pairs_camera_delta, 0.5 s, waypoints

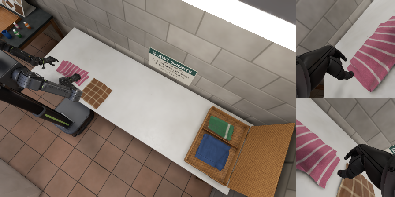R -704 -201 1632, 7 19 98, 53 -84 12, 24, tips 13 14 104, 13 64 105, 5 37 62, -8 33 55, -18 33 50. L -961 -369 1685, 10 21 97, -71 70 -8, 23, tips 12 -15 104, 13 -64 105, 5 -36 62, -8 -34 56, -18 -33 50. Base. Camera 1583, 3 -34 -94

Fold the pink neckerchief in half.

R: position x=+16 y=-16 z=+18 rotation rx=-3.4 ry=-1.7 rz=+1.6 grip=+1 thumb thumb_x=+0 thumb_y=-2 thumb_z=+0 index index_x=+0 index_y=+1 index_z=+0 middle middle_x=+0 middle_y=+0 middle_z=+0 ring ring_x=+0 ring_y=+0 ring_z=+0 little little_x=+0 little_y=+0 little_z=+0 | L: position x=+33 y=-32 z=+25 rotation rx=-3.4 ry=+7.9 rz=+34.4 grip=+2 thumb thumb_x=+0 thumb_y=+2 thumb_z=+0 index index_x=+0 index_y=-1 index_z=+0 middle middle_x=+0 middle_y=+0 middle_z=+0 ring ring_x=+0 ring_y=+0 ring_z=+0 little little_x=+0 little_y=+0 little_z=-1 | base forward=+0 left=+0 turn_left=+0.0
